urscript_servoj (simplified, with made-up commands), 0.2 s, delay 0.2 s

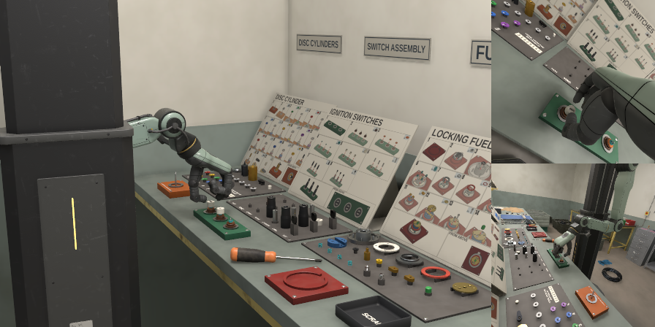R joints 83 -16 117 1 -64 -1, 151 -380 866, 0 0 -100, 15 -99 0, 14, tips 22 33 129, 23 79 131, 8 53 87, -13 48 78. Torso joints 757. Base. Camera -1456 63 1347, 92 -31 -22, -32 -95 -1
servoj([1.4443, -0.2842, 2.0410, 0.0168, -1.1150, -0.0229])
rq_move(224)
set_thumb([0.022, 0.033, 0.129])
set_index([0.023, 0.079, 0.131])
set_middle([0.008, 0.053, 0.087])
set_ring([-0.013, 0.048, 0.078])
set_torso([0.757])
set_base([0.000, 0.000, 0.0000])

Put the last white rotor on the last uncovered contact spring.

servoj([1.4444, -0.2760, 2.1116, 0.0162, -1.1951, -0.0217])
rq_move(225)
set_middle([0.008, 0.052, 0.090])
set_ring([-0.013, 0.048, 0.079])
set_base([0.000, 0.000, -0.0005])
